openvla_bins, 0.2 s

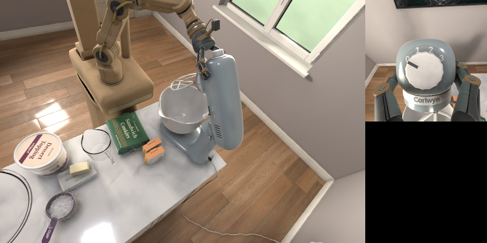R 110 -163 581, 48 88 2, -77 43 -47, 86, tips 0 -51 123, 10 50 123, -10 49 123. Camera 1707, 19 -55 -81

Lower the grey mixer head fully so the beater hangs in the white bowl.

127 127 130 128 128 128 172 128 128 128 128 128 128 128 128 128
